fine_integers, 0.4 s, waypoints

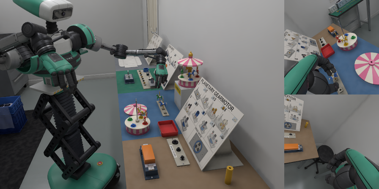R 502 -400 1211, -1 -1 -100, 99 -17 -1, 13, tips 15 33 124, 24 61 126, 6 61 125, -10 40 66, -21 39 60. L 524 303 955, -11 -12 -99, -51 86 -5, 24, tips 15 -27 125, 24 -66 125, 6 -66 125, -10 -40 66, -22 -39 59. Base. Camera 1063 -892 1512, -43 79 -43, 89 46 -4
50182,-39992,121087,-24038,-20212,159,1273,1483,3320,12420,2406,6109,12552,624,6078,12509,-996,4039,6569,-2130,3881,5955,52370,30267,95521,7879,-28972,1267,2382,1506,-2736,12479,2400,-6639,12540,632,-6597,12535,-974,-4009,6595,-2174,-3909,5916,0,0,0

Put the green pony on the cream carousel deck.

50182,-40011,121080,-24043,-20213,168,1250,1483,3336,12451,2409,6112,12550,621,6101,12507,-1002,4057,6575,-2098,3887,5912,52159,35321,91427,9166,-28720,1388,2365,1485,-2766,12476,2398,-6645,12538,629,-6584,12530,-977,-4000,6593,-2130,-3900,5866,0,0,0
